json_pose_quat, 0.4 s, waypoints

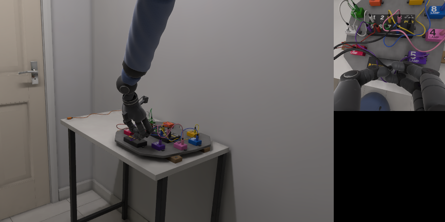R 576 -518 898, 45 3 -89, -27 -95 -16, 0, tips 0 -11 158, 15 14 161, -15 1 156. Base. Camera -452 -1096 1335, 88 39 -27, 42 -91 6
{"arm": {"position": [0.576, -0.518, 0.898], "rotation": [0.049, -0.961, 0.152, -0.226], "gripper": 0.000, "thumb": [0.000, -0.011, 0.158], "index": [0.015, 0.014, 0.161], "middle": [-0.015, 0.001, 0.156]}, "base": [0.000, 0.000, 0.000]}

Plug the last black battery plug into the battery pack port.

{"arm": {"position": [0.575, -0.519, 0.881], "rotation": [0.051, -0.961, 0.155, -0.225], "thumb": [0.000, 0.003, 0.149], "index": [0.015, -0.003, 0.153], "middle": [-0.015, -0.004, 0.153]}}
